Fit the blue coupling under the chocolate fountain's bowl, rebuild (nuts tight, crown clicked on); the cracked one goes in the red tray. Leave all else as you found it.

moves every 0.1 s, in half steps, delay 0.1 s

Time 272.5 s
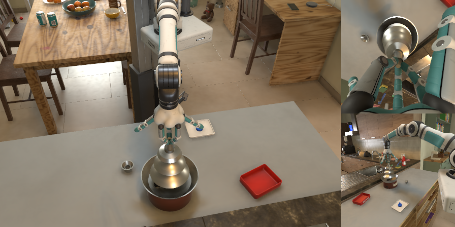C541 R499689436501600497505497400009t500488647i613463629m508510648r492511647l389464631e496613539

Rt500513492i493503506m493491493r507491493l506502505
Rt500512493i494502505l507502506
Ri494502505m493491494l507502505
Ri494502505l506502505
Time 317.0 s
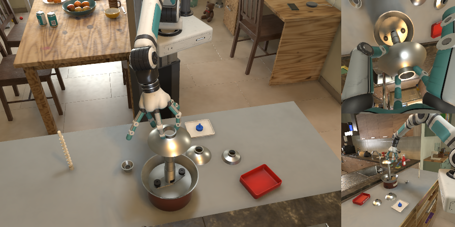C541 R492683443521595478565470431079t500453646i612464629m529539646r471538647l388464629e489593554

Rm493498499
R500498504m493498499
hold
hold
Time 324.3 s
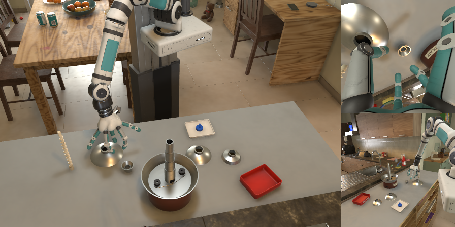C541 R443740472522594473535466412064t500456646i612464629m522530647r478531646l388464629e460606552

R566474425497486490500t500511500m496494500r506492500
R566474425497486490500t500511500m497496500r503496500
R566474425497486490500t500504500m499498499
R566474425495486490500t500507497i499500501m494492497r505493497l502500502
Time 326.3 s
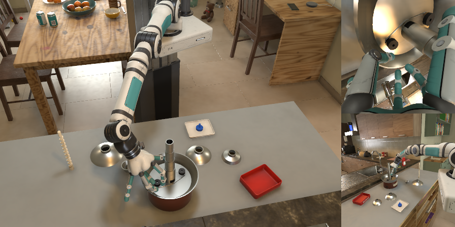C541 R486734421549584476550451429036t500474647i613463629m515521646r485521646l387463629e476653532

R529514512500498500500
R527512510
R517508519500500500500
R503504532
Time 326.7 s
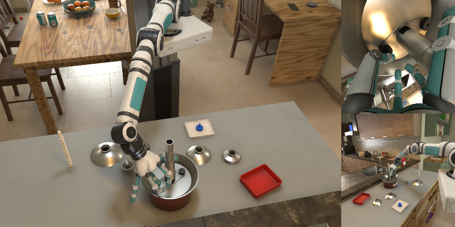C541 R491737423549584477551451430035t500476645i613463629m515521646r485521646l387463629e478649531

R486500531
R472498520t500494503
R470498500t500494503
R477498482t500493503
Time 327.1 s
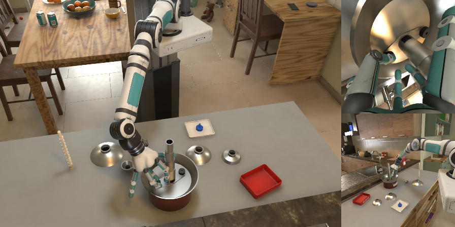C541 R488737427549584477551451429034t500477645i613463629m515521646r485521646l387463629e477641532

R494500473
R512502471t500493502
R525504486t500494502
R532506505t500495502
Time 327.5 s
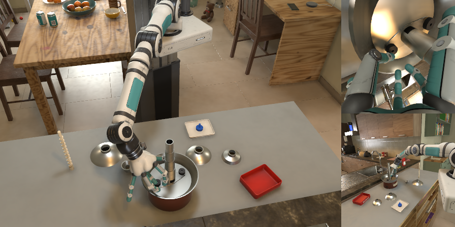C541 R488737422549584477551451429036t500475646i613463629m515521646r485521646l387463629e477652531

R524504524
R509504537t500494503
R487502533
R472500520t500490504
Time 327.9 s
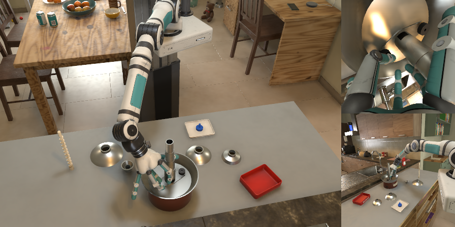C541 R491737426549584477551451429034t500477645i613463629m515521646r485521646l387463629e478643532

R470500500t500490504
R477500482t500490504
R492502471
R510504473t500491503
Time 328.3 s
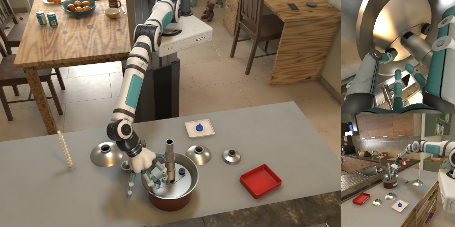C541 R487736425550584477551451429036t500474647i613463629m515521646r485521646l387463629e476646532

R523508486
R530510502
R524510520t500494502
R509510533
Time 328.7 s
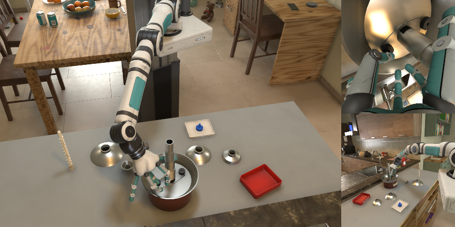C541 R491737423549584477551451429036t500474647i613463629m515521646r485521646l387463629e478650531

R489506533
R472502522t500489504
R470502502
R477502482t500489504
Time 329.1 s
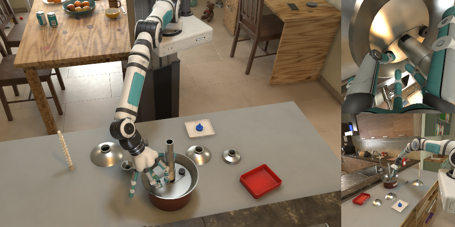C541 R488737427549584477551451429035t500476646i613463629m515521646r485521646l387463629e477641532

R492502471t500489504
R504504470
R521508486
R530512502
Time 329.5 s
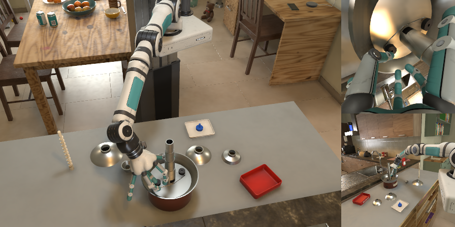C541 R488736423549584478551452429038t500472647i613463629m515521646r485521646l387463629e477652531

R524512520t500494502
R510510531
R489508531
R474504522
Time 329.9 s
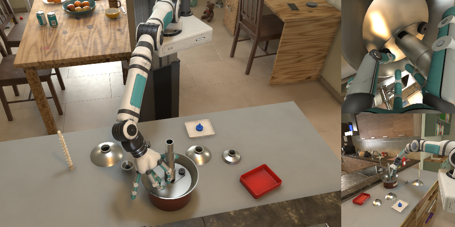C541 R491737426549584477551451429035t500476646i613463629m515521646r485521646l387463629e478644532

R470502502t500489504
R477502482
R492502473
R506506470
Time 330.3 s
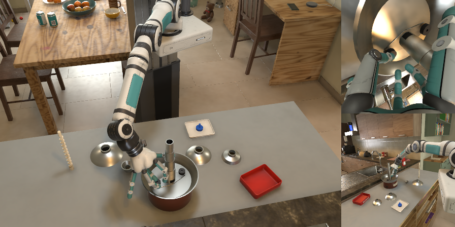C541 R488736426550584478551451429036t500474646i613463629m515521646r485521646l387463629e476646532

R521508484
R528510502t500494502
R524512520t500494502
R509510533t500494502
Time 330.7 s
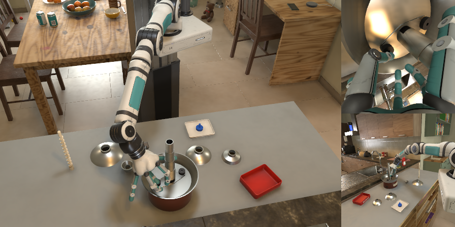C541 R490736423549584477551451429036t500473646i613463629m515521646r485521646l387463629e478650531

R489506531
R474504520t500491504
R470502500
R477502484t500490504
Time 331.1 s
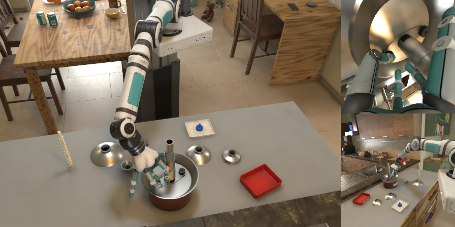C541 R488737427549584477551451429035t500476645i613463629m515521646r485521646l387463629e477641532

R490502473
R508504471
R523508486t500493503
R530510502
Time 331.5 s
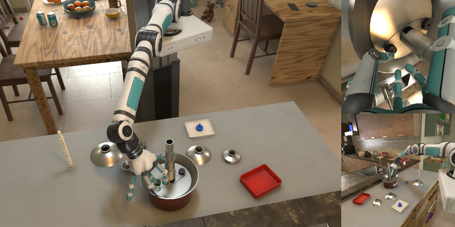C541 R488736422549584478551451429037t500472647i613463629m515521646r485521646l387463629e477652531

R524510520t500494503
R509508533
R487506533
R472502522
